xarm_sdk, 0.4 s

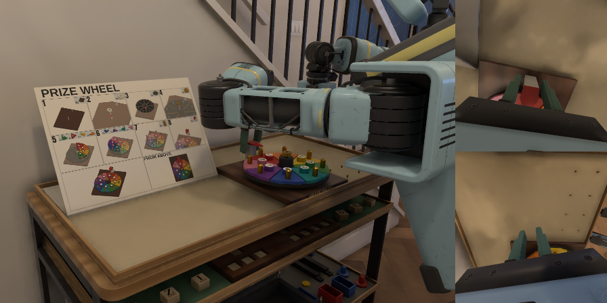R 520 -140 140, 0 0 -100, -97 -26 0, 21. L 580 80 70, 13 -1 -99, 0 -100 1, 41. Base. Camera -234 851 408, 73 -61 -30, -64 -77 2
right.set_servo_cartesian([519.9, -140.5, 140.2, -180.0, -0.1, -74.9])
right.set_gripper_position(161)
left.set_servo_cartesian([579.6, 79.7, 69.6, 179.6, -7.4, 0.0])
left.set_gripper_position(315)
base.move(0.0, 0.0, 0.0)

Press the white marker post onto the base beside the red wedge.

right.set_servo_cartesian([519.9, -140.4, 139.9, -180.0, 0.0, -74.9])
left.set_servo_cartesian([578.0, 86.5, 109.8, 179.5, -6.8, 0.0])
base.move(-0.1, -0.1, 0.0)
